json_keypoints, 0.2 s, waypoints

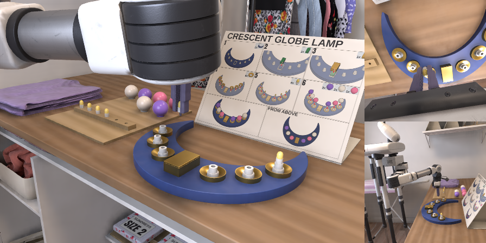R 594 -122 123, 0 0 -100, 3 -100 0, 12. Base. Camera 72 -578 337, 71 61 -34, 66 -75 1
{"arm": {"points": [593.9, -122.1, 242.5, 593.4, -105.6, 122.6, 594.3, -137.6, 122.5]}, "base": [0.0, 0.0, 0.000]}

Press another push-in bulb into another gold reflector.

{"arm": {"points": [576.5, -269.2, 242.5, 576.3, -259.2, 122.5, 576.7, -279.2, 122.5]}, "base": [0.1, -0.1, 0.000]}
